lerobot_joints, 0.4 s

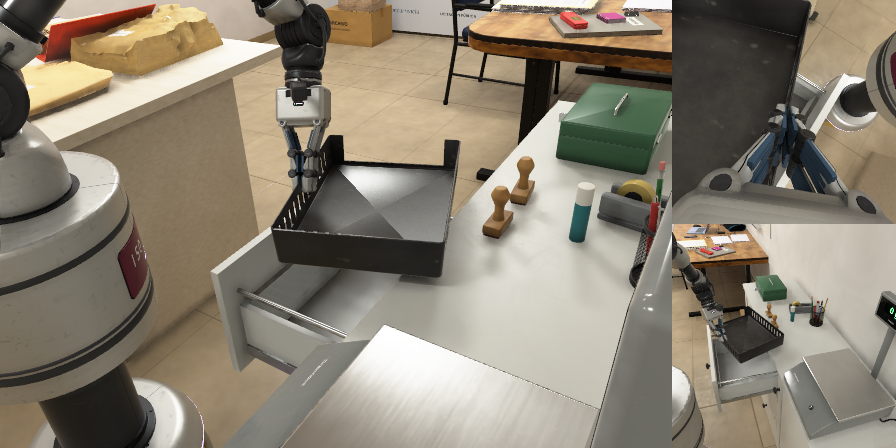R joints -19 43 101 -27 57 -27, 459 40 877, -14 -45 -88, -91 41 -6, 3. Torso joints 24. Camera 384 -825 1336, 12 84 -54, 98 -18 -7
{"j1.pos": -18.5, "j2.pos": 42.5, "j3.pos": 100.9, "j4.pos": -27.1, "j5.pos": 57.0, "j6.pos": -27.4, "grip.pos": 2, "t1.pos": 24.4}

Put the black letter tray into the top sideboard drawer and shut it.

{"j1.pos": -21.2, "j2.pos": 48.8, "j3.pos": 89.0, "j4.pos": -17.5, "j5.pos": 66.4, "j6.pos": -16.6, "grip.pos": 0, "t1.pos": 24.5}
